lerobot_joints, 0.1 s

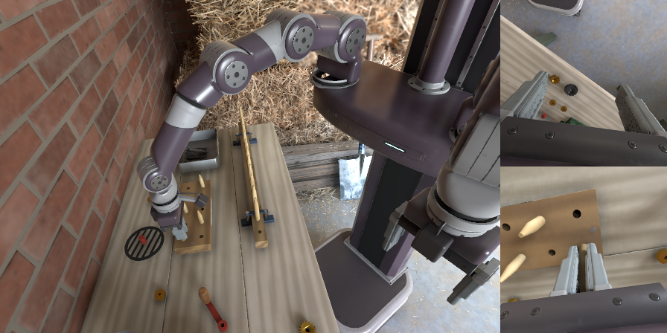R joints 2 76 11 51 0 43 25, 583 -206 68, 0 0 -100, 46 89 0, 12. L joints 12 -2 36 119 0 27 -12, 322 246 274, 0 0 -100, 0 100 0, 94. Torso joints 812. Base. Camera 624 290 684, -37 -65 -67, -83 56 -9
{"right_j1.pos": 1.9, "right_j2.pos": 75.9, "right_j3.pos": 10.7, "right_j4.pos": 50.9, "right_j5.pos": 0.1, "right_j6.pos": 42.6, "right_j7.pos": 25.4, "right_grip.pos": 13, "left_j1.pos": 12.4, "left_j2.pos": -1.9, "left_j3.pos": 36.5, "left_j4.pos": 118.8, "left_j5.pos": 0.0, "left_j6.pos": 26.5, "left_j7.pos": -12.4, "left_grip.pos": 100, "t1.pos": 812.0, "forward.pos": 0.0, "left.pos": 0.0, "turn_left.pos": 0.0}

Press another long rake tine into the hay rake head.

{"right_j1.pos": 1.9, "right_j2.pos": 76.0, "right_j3.pos": 10.7, "right_j4.pos": 50.9, "right_j5.pos": 0.1, "right_j6.pos": 42.8, "right_j7.pos": 25.4, "right_grip.pos": 0, "left_j1.pos": 12.4, "left_j2.pos": -1.9, "left_j3.pos": 36.5, "left_j4.pos": 118.8, "left_j5.pos": 0.0, "left_j6.pos": 26.5, "left_j7.pos": -12.4, "left_grip.pos": 100, "t1.pos": 812.0, "forward.pos": 0.1, "left.pos": 0.0, "turn_left.pos": 0.0}
